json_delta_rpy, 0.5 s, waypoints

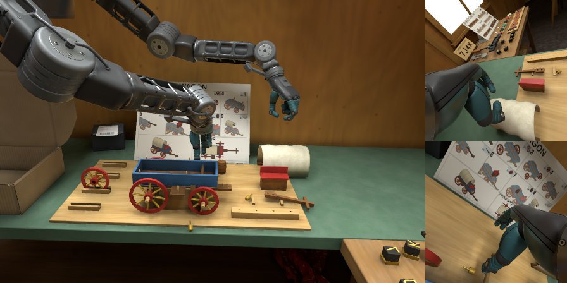R 450 106 908, 5 -1 -100, -11 99 -1, 84, tips 15 -3 124, 24 96 125, 6 96 125, -10 40 66. L 694 217 1013, 0 -2 -100, -75 66 -1, 11, tips 17 -29 106, 18 -65 107, 6 -43 74, -10 -40 66. Base. Camera 629 -751 1308, -15 92 -37, 98 17 3

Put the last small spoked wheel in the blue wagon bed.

{"right": {"position": {"x": 2.9, "y": -19.0, "z": -63.3}, "thumb": {"thumb_x": 0.0, "thumb_y": 0.2, "thumb_z": -0.3}, "index": {"index_x": -0.1, "index_y": -0.3, "index_z": -0.2}, "middle": {"middle_x": -0.1, "middle_y": 0.1, "middle_z": 0.0}, "ring": {"ring_x": 0.0, "ring_y": 0.0, "ring_z": 0.1}}, "left": {"thumb": {"thumb_x": 0.0, "thumb_y": -0.3, "thumb_z": -0.1}, "index": {"index_x": 0.0, "index_y": -0.1, "index_z": 0.1}, "middle": {"middle_x": 0.0, "middle_y": 0.0, "middle_z": 0.1}, "ring": {"ring_x": 0.0, "ring_y": 0.0, "ring_z": 0.1}}, "base": {"forward": 0.0, "left": 0.1, "turn_left": 0.0}}
